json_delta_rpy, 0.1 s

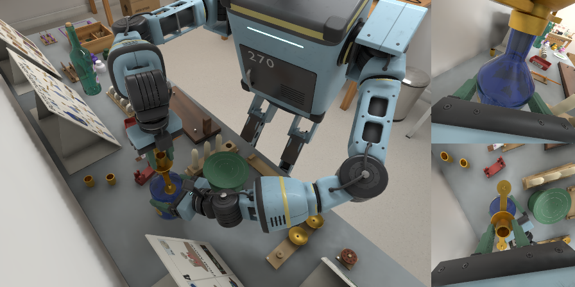R 561 -51 235, 0 1 -100, -97 26 0, 36. L 561 -60 91, 13 -93 -34, -99 -14 1, 89. Base. Camera 831 309 776, -54 -40 -74, -61 79 2

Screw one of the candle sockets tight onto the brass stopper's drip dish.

{"right": {"position": {"x": -0.7, "y": -1.1, "z": -0.6}, "rotation": {"roll": 0.0, "pitch": 0.4, "yaw": 8.8}}, "left": {"grip": 0.72}}
